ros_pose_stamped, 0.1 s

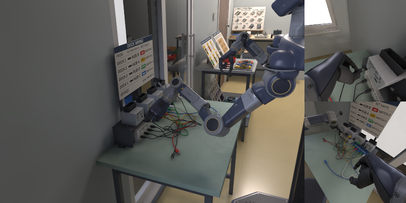R 364 -300 274, -16 34 -93, 91 42 0, 15, tips 15 26 124, 16 68 125, 7 44 74, -10 41 66, -21 39 60. L 659 228 142, 57 0 -82, 1 -100 0, 0, tips 17 -36 124, 16 -58 125, 7 -45 63, -10 -43 56, -22 -42 51. Base. Camera 113 1240 714, 42 -83 -38, -90 -43 -6
right_pose: {position: {x: 0.3642, y: -0.3005, z: 0.2736}, orientation: {x: -0.528, y: -0.828, z: -0.104, w: 0.161}}
right_gripper: {position: 0.0149}
right_thumb: {thumb_x: 0.0148, thumb_y: 0.0260, thumb_z: 0.1242}
right_index: {index_x: 0.0156, index_y: 0.0681, index_z: 0.1251}
right_middle: {middle_x: 0.0066, middle_y: 0.0436, middle_z: 0.0740}
right_ring: {ring_x: -0.0098, ring_y: 0.0405, ring_z: 0.0656}
right_little: {little_x: -0.0214, little_y: 0.0389, little_z: 0.0596}
left_pose: {position: {x: 0.6588, y: 0.2276, z: 0.1418}, orientation: {x: 0.955, y: 0.007, z: 0.297, w: 0.000}}
left_gripper: {position: 0.0002}
left_thumb: {thumb_x: 0.0168, thumb_y: -0.0360, thumb_z: 0.1238}
left_index: {index_x: 0.0158, index_y: -0.0576, index_z: 0.1252}
left_middle: {middle_x: 0.0068, middle_y: -0.0446, middle_z: 0.0629}
left_ring: {ring_x: -0.0101, ring_y: -0.0431, ring_z: 0.0558}
left_little: {little_x: -0.0219, little_y: -0.0421, little_z: 0.0510}
base: {forward: 0.0000, left: 0.0000, turn_left: 0.000}

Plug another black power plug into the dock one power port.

right_pose: {position: {x: 0.3639, y: -0.3004, z: 0.2736}, orientation: {x: -0.528, y: -0.828, z: -0.103, w: 0.161}}
right_gripper: {position: 0.0151}
right_thumb: {thumb_x: 0.0150, thumb_y: 0.0260, thumb_z: 0.1242}
right_index: {index_x: 0.0155, index_y: 0.0679, index_z: 0.1250}
right_middle: {middle_x: 0.0065, middle_y: 0.0439, middle_z: 0.0735}
right_ring: {ring_x: -0.0098, ring_y: 0.0406, ring_z: 0.0654}
right_little: {little_x: -0.0212, little_y: 0.0389, little_z: 0.0596}
left_pose: {position: {x: 0.6697, y: 0.2278, z: 0.1383}, orientation: {x: 0.955, y: 0.009, z: 0.297, w: 0.000}}
left_gripper: {position: 0.0006}
left_thumb: {thumb_x: 0.0184, thumb_y: -0.0544, thumb_z: 0.1173}
left_index: {index_x: 0.0191, index_y: -0.0391, index_z: 0.1177}
left_middle: {middle_x: 0.0067, middle_y: -0.0447, middle_z: 0.0628}
left_ring: {ring_x: -0.0102, ring_y: -0.0438, ring_z: 0.0552}
left_little: {little_x: -0.0214, little_y: -0.0419, little_z: 0.0513}
